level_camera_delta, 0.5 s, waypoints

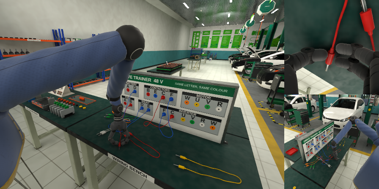R -147 637 726, 5 98 -18, 97 0 24, 14, tips 0 -19 158, 15 17 159, -15 17 160. Base. Camera 642, 0 34 94, 100 -1 0

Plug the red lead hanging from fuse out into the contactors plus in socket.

R499503499500500500495t500501500i500498501m500495500 B500500500
